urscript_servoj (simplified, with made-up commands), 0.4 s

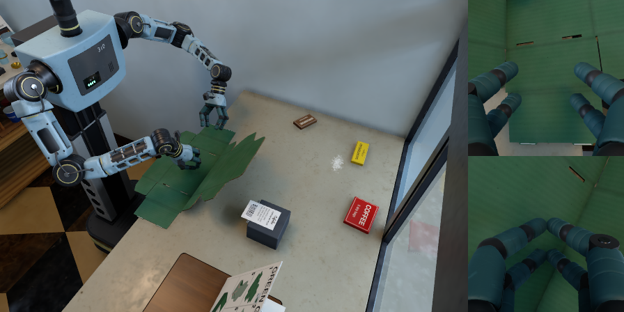R joints 29 19 -48 96 44 -72 15, 471 21 45, 19 48 -86, 79 45 42, 0, tips 19 -7 131, 19 8 131, -19 7 131, -19 -7 131. L joints 17 62 -33 104 95 -61 10, 442 215 75, 12 -63 -77, -98 5 -20, 53, tips 19 35 131, 19 -34 131, -19 -35 131, -19 34 131. Torso joints 793. Base. Camera 1007 -689 1024, -31 61 -73, 89 46 0
right: servoj([0.5059, 0.3239, -0.8448, 1.6743, 0.7709, -1.2577, 0.2538])
right: rq_move(255)
right: set_thumb([0.019, -0.007, 0.131])
right: set_index([0.019, 0.008, 0.131])
right: set_middle([-0.019, 0.007, 0.131])
right: set_ring([-0.019, -0.007, 0.131])
left: servoj([0.2942, 1.0769, -0.5781, 1.8112, 1.6580, -1.0716, 0.1710])
left: rq_move(134)
left: set_thumb([0.019, 0.035, 0.131])
left: set_index([0.019, -0.034, 0.131])
left: set_middle([-0.019, -0.035, 0.131])
left: set_ring([-0.019, 0.034, 0.131])
set_torso([0.793])
set_base([0.000, 0.000, 0.0000])

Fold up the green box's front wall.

right: servoj([0.4778, 0.2566, -0.6759, 1.4980, 1.0308, -1.2765, 0.3501])
right: set_thumb([0.019, 0.003, 0.126])
right: set_index([0.019, -0.007, 0.123])
right: set_middle([-0.019, -0.009, 0.123])
right: set_ring([-0.019, 0.010, 0.122])
left: servoj([0.2678, 1.0387, -0.8133, 2.3249, 0.8766, -1.1855, 0.8102])
left: rq_move(135)
left: set_thumb([0.019, 0.034, 0.131])
left: set_middle([-0.019, -0.034, 0.131])
set_base([0.000, 0.000, 0.0001])
